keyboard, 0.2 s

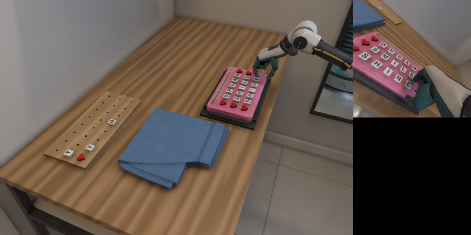R 346 636 1001, -1 100 1, -91 -1 42, 17, tips 15 24 124, 15 70 125, 7 44 70, -10 41 61, -21 39 56. Base. Camera 710, 0 65 76, 100 0 0

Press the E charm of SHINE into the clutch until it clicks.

> d2 f1 s2 ring 0 0 1 little 0 0 1
